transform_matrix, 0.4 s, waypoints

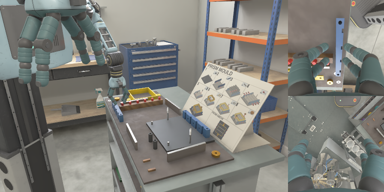R 427 -196 456, 0 0 -100, 0 100 0, 112, tips 19 -66 131, 19 66 131, -19 66 131, -19 -66 131. L 96 420 99, 1 1 -100, -70 -72 -2, 30, tips 18 23 131, 19 -23 131, -19 -23 131, -19 23 131. Base. Camera 710 -457 539, -44 82 -37, 89 46 -3
right matrix: -1.000 0.002 0.001 0.427 0.002 1.000 0.000 -0.196 -0.001 0.000 -1.000 0.456; gripper: 0.112; thumb: 0.019 -0.066 0.131; index: 0.019 0.066 0.131; middle: -0.019 0.066 0.131; ring: -0.019 -0.066 0.131
left matrix: 0.717 -0.697 0.011 0.096 -0.697 -0.717 0.012 0.420 -0.001 -0.017 -1.000 0.099; gripper: 0.030; thumb: 0.018 0.023 0.131; index: 0.019 -0.023 0.131; middle: -0.019 -0.023 0.131; ring: -0.019 0.023 0.131
base: 0.000 0.000 0.000

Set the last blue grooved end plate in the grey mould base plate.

right matrix: -1.000 0.002 0.002 0.428 0.002 1.000 -0.001 -0.195 -0.002 -0.001 -1.000 0.456
left matrix: 0.717 -0.697 0.000 0.081 -0.697 -0.717 0.001 0.423 -0.001 -0.001 -1.000 0.045; gripper: 0.031; ring: -0.019 0.024 0.131
